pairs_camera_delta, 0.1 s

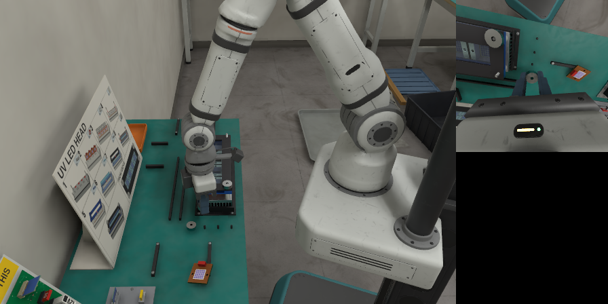R -62 131 994, 1 79 61, 27 59 -76, 23. Base. Camera 1600, -1 -79 -61

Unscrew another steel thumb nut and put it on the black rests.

position x=+1 y=+20 z=+15 rotation rx=+0.1 ry=+9.2 rz=+7.0 grip=-22 | base forward=+0 left=+0 turn_left=+0.0
